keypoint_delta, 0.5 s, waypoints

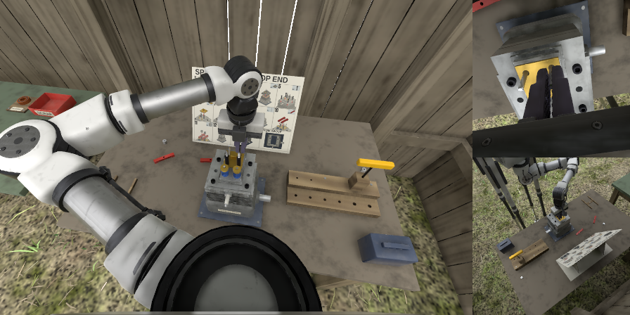R 13 464 370, 0 100 -1, 99 0 -16, 5. Base. Head 0 54. Camera 696, 0 81 59, 100 0 0

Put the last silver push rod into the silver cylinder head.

R500510499489501504511501500 B500500500 E499500
